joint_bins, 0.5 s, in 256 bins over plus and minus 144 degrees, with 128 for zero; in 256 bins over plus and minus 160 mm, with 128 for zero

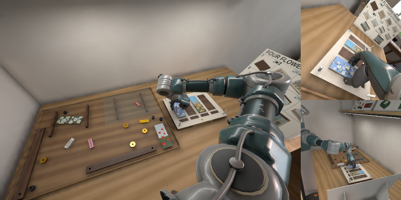R joints 68 83 -85 116 59 -107 146, 365 -450 39, 1 0 -100, -38 -93 0, 43, tips 16 15 124, 24 73 126, 6 73 125, -10 43 56, -22 41 51. Torso joints 637. Base. Head -38 46. Camera 115 -55 560, 55 -42 -72, -61 -79 0

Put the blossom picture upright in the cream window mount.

128 128 128 128 128 128 128 128 127 115 130 128 136 129 128 135 129 128 128 128 128 128 128 128 128 128 128 128 128
